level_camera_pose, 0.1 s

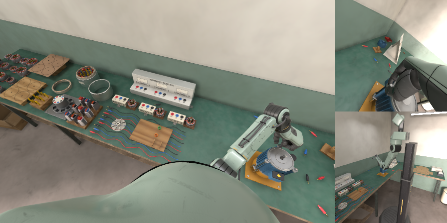R 580 722 318, 7 100 -2, 93 -8 -35, 2, tips 20 43 148, 22 74 151, 8 52 90, -13 48 80. Base. Head 19 54. Camera 923, 0 81 58, 100 0 0
R645681329507600498593492465002t500500500i500500500m500500500r500500500 B500500500 E500500

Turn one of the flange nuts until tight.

R648681324506600498593493464001t499499500i499497499m499500500 E499500
